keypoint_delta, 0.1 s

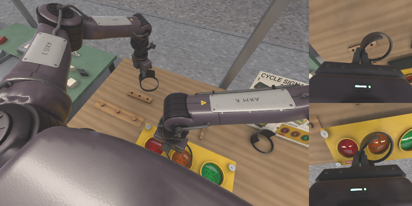R 54 565 144, 0 100 0, 88 0 -47, 4. L -68 577 557, 0 100 0, 67 0 -74, 4. Base. Camera 746, 0 85 53, 100 0 0

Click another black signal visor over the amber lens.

R501500500503500499495500503 L501500500496500504502500497 B497467525
